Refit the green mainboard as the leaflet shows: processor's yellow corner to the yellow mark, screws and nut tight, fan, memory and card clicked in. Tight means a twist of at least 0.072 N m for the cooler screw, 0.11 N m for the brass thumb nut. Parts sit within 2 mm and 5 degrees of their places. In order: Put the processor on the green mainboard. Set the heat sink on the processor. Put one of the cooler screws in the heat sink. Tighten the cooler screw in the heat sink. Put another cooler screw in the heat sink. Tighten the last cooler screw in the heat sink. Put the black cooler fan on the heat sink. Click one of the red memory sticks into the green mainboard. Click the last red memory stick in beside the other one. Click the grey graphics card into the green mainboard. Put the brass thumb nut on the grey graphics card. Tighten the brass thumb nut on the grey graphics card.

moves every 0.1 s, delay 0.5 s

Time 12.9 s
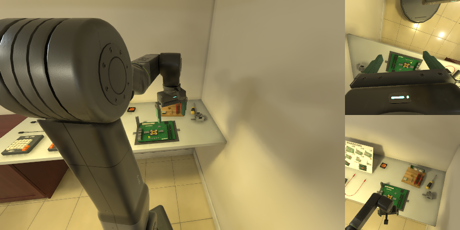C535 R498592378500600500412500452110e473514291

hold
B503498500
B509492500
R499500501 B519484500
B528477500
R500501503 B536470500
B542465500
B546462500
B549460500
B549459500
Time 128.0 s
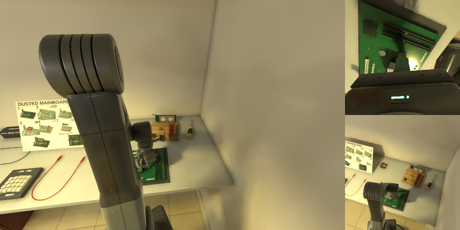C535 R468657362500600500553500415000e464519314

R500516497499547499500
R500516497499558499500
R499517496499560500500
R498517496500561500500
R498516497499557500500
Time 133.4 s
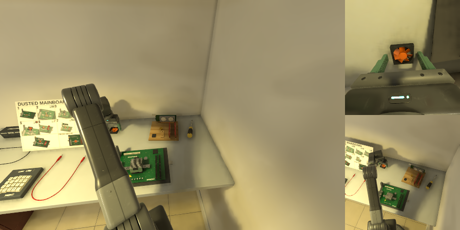C535 R394663437500599514400500500080e424558355

hold
hold
hold
hold
hold
hold
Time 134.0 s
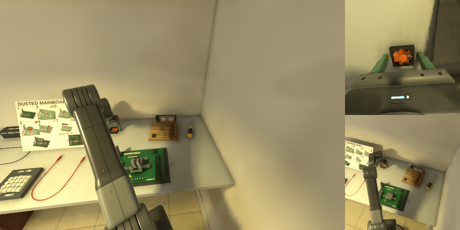C535 R394664437500599514400500500080e424559355

hold
R504484497
R511469493
R526462484
R540466475500499500500
R547472468500498500500
R548479463500497500500
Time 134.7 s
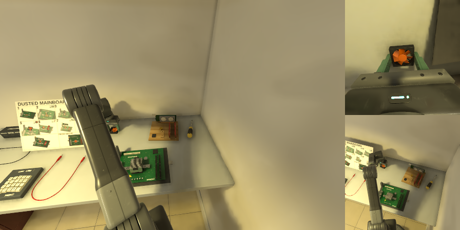C535 R394662437500599514400500500059e424557354

R548485459
R546488455499498499500
R543491452499497499500
R540493449500497500500
R538495447500497500500
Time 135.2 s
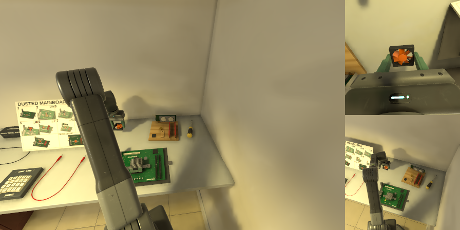C535 R414646423499599515400499497059e439537341

R534496445499497499500
R529497442499497499500
R526498441
R522499441500498500500
R518502444
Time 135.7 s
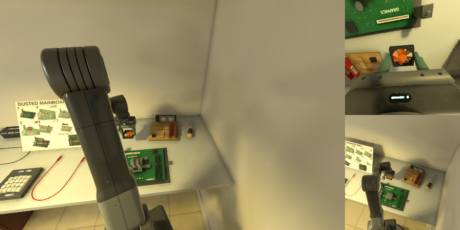C535 R437641397498599515400499492059e454522321

R512507458499499500500
R507511475
R502508490
hold
hold
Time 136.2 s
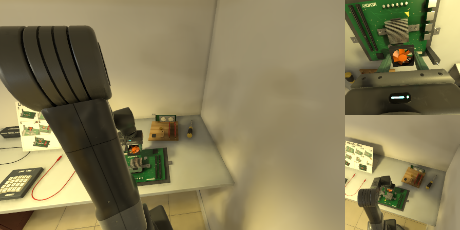C534 R451641367498599515401500488059e465515297

hold
hold
hold
R500500500
hold
R500500500
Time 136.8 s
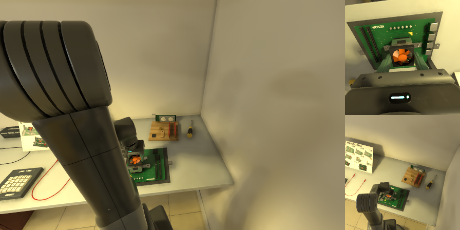C535 R453644360498599514401500488059e466515294

hold
hold
R500504500
R500508500
R500508500
R500506500
R500505500
R500505500
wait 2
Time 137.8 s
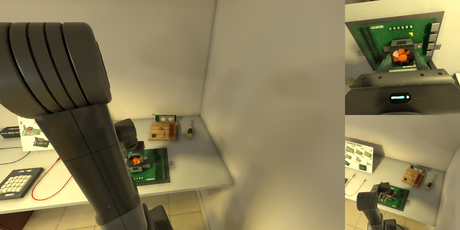C535 R453647360498599514401500488059e465515297

R500504500
R500506500
R500509500
R500510500
R500510500
R501509500
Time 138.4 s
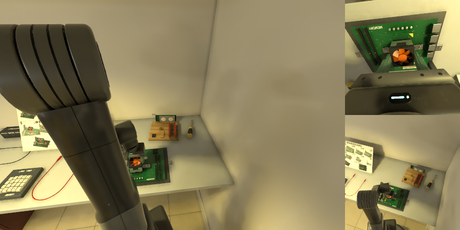C534 R453648360498599514401500488059e464515299

R501506500
R501502500
R501500500
R500498500
hold
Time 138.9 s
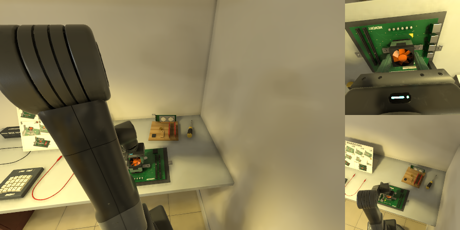C534 R452649360498599514401500488059e463515300

hold
R500499500
R500500500500500500513
R500501500
hold
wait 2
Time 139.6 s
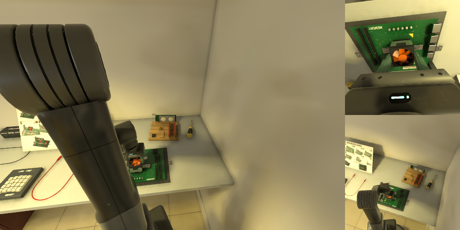C534 R453648360498599514401500488059e464515299

hold
hold
hold
R500489501
R503479504500500500460
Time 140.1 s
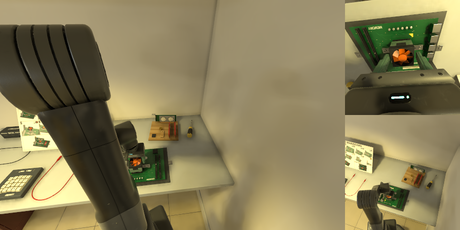C535 R452649360498599514401500488072e463515299

R511478519500501500460
R521483536498502500460
R527490548496502500500
R530495553496502499500
R531498555496503499465
R532499555496503499500
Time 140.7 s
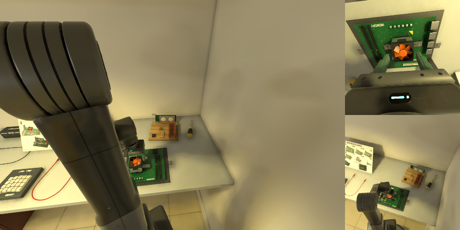C534 R454642364498599514401500488072e466515296

R532500554496503499500
R531501554496503499500
R531501554497503499500
R531502554498503499500
R530505553
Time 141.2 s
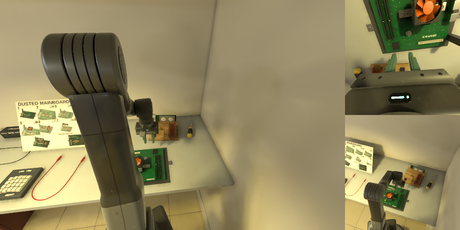C535 R470639392499600506400499493022e466520318

R528510549500502500500
R520514535
R512516520
R505510508
hold
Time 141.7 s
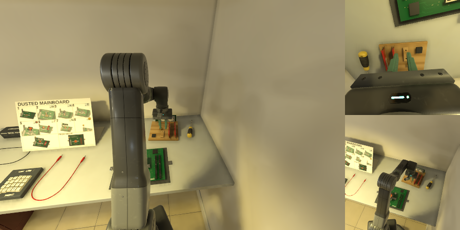C535 R487640422500600500400500498022e471533344

hold
hold
hold
hold
R499498498
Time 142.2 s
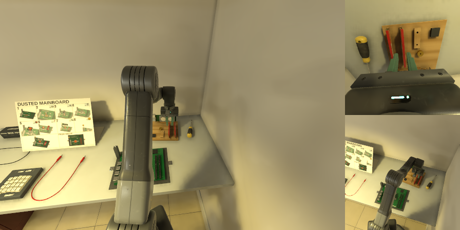C535 R493646433500600500400500499022e474542355

hold
R499498498
hold
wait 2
R499507499
R499515498
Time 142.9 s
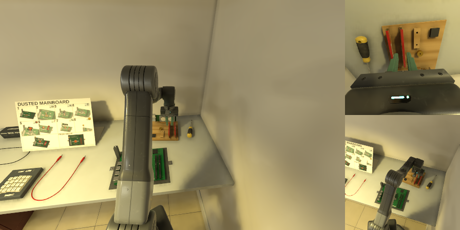C535 R493646433500600500400500499022e474541354

R500517499
R500514499
R500510498
R499506498
R499503499
hold
R500500499
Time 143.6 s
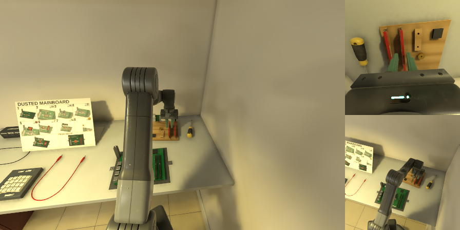C535 R493653433500600500400500499022e474544357

R500499499500500500478
hold
hold
hold
hold
hold
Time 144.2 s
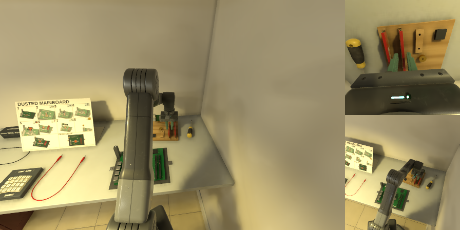C535 R493655432500600500400500499022e474545358

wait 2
R500494498
R499487497
R497477489
R494471478
R491473462500498499500
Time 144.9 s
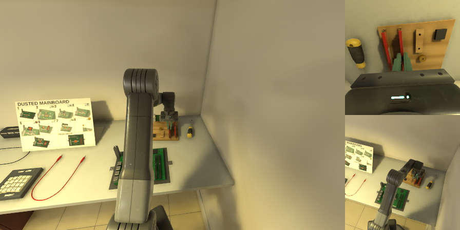C535 R493655433500600500400500499006e474545358

R488479448500497500500
R486486441500497500500
R485491440500497500500
R485496440499497500500
R486498440499497500500
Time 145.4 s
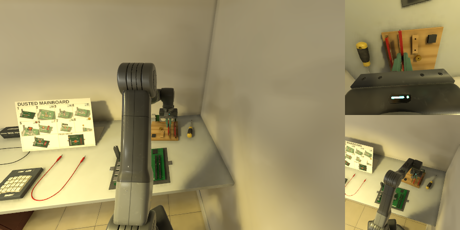C535 R491644423500600500400500498006e473535347

R485500440500497500500
R485503440500497500500
R486509442499497500500
R488515449499498500500
R492519466
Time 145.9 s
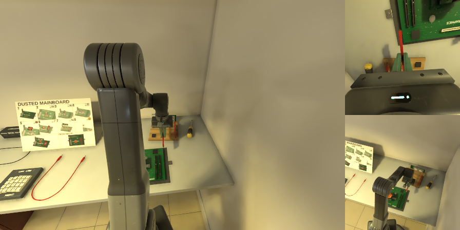C535 R483640391500600500400500492006e470521322

R496520483500499501500
R499513494
hold
hold
hold
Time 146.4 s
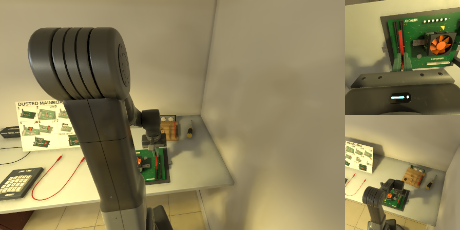C534 R477646364501600500401501488006e469516306

hold
R500500500
R500500501
hold
R500500500
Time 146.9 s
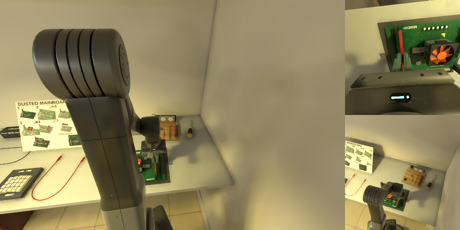C535 R477649363500600500401500487006e468517308

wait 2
R500504499
R500507499
R499508499
R499507500
R500505500
hold
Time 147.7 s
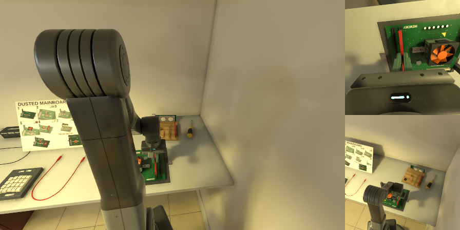C535 R477650363500600500401500487006e468517309

R500503500
hold
hold
R500506500
R500509500
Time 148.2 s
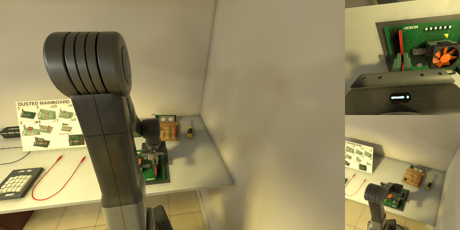C534 R477653363500600500401500487006e468518312

R500510500
R500509500
R500508500
hold
R500504500
R500501500
R500500500
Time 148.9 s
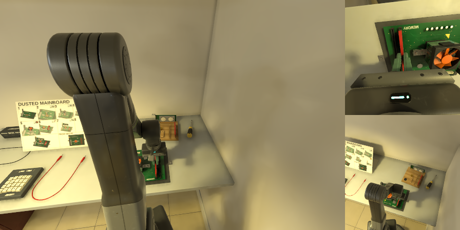C534 R477654363500600500401500487006e468518314

R500499500
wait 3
R500500500500500499516
hold
R500500500500500500500
hold
hold
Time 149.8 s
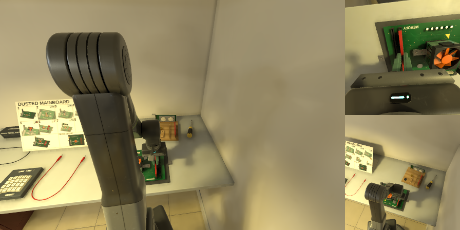C535 R477654363500600500401500487006e468518313

hold
hold
hold
hold
hold
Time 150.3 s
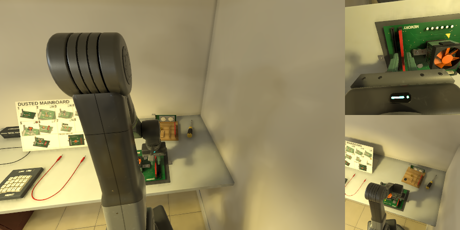C535 R477654363500600500401500487022e468518313

R500500499
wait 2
R500489499
R501479503
R507476519
R514480537500501500500
R520488552500503500500
R523494559500504500500
R524498562500503500500
R524500562500503499500
R524500562500504499500
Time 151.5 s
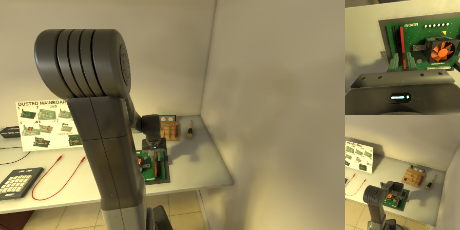C534 R479646369500600501401500487022e469517311

R523500562501504500500
R523500561501503500500
R522501557501503500500
R517504544
R511507529
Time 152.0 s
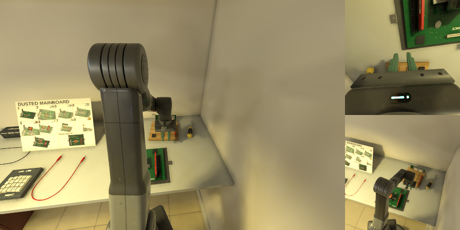C535 R491644401500600499400500494022e474527335

R505504514
R501501503
hold
hold
hold
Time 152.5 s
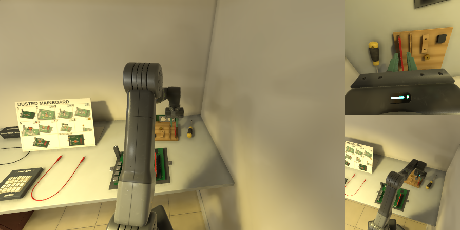C535 R502645430499600500400499499022e479541354

hold
hold
R499498499
hold
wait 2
R500507498
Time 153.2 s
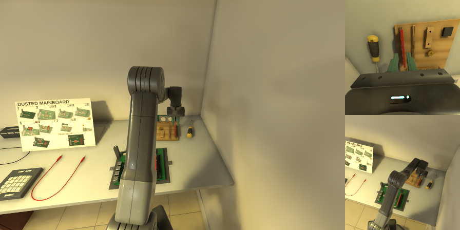C535 R503646433500600500400500499022e479542355

R500515498
R499517499
R499514499
R500509499
R500506499
R500503498
